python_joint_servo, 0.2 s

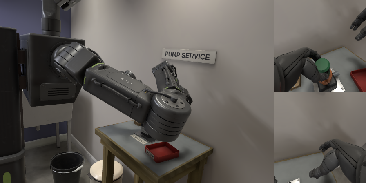R joints 45 63 -41 127 40 -80 99, 527 -249 213, 31 40 -86, 79 -61 0, 70, tips 13 -2 104, 20 81 106, 5 80 105, -8 34 56, -18 33 50. L joints 69 17 -84 106 31 -71 106, 498 -114 141, 3 -50 -87, -100 -5 0, 38, tips 13 -13 104, 20 -64 105, 4 -64 105, -8 -34 53, -17 -33 48. Torso joints 736. Camera -112 -748 421, 61 76 -21, 79 -61 9
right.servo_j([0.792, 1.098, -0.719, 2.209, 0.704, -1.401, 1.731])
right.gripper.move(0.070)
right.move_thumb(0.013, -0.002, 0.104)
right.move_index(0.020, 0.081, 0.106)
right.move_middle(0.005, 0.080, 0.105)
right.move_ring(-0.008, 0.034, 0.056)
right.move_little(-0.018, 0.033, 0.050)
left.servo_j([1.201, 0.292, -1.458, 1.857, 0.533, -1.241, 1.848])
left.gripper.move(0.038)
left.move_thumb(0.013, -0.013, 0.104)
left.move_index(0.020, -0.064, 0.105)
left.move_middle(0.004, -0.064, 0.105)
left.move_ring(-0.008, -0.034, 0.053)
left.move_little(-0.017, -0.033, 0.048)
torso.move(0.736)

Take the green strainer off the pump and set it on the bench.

right.servo_j([0.792, 1.099, -0.719, 2.210, 0.703, -1.401, 1.732])
left.servo_j([1.218, 0.291, -1.443, 1.869, 0.555, -1.261, 1.842])
left.gripper.move(0.023)
left.move_thumb(0.018, -0.057, 0.085)
left.move_index(0.018, -0.040, 0.098)
left.move_middle(0.004, -0.041, 0.096)
left.move_ring(-0.008, -0.034, 0.051)
left.move_little(-0.017, -0.033, 0.047)
